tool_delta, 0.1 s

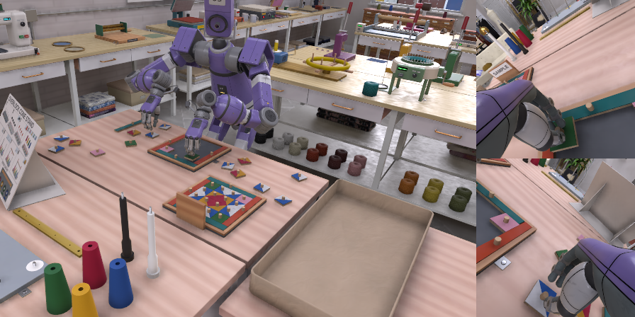R -348 725 1667, 0 100 -1, -45 -1 -89, 22, tips 15 28 124, 24 65 125, 6 65 125, -10 41 65. L -139 727 1434, 0 100 0, 30 0 96, 4, tips 15 -38 125, 24 -57 126, 6 -57 125, -10 -40 65. Base. Camera 777, 3 46 89, 100 -7 0

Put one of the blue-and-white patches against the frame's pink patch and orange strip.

R500500515500500500491t500505500i500496500m500495500r500500500 L499502505502501503496t500497500i500502499m500501500r500500501
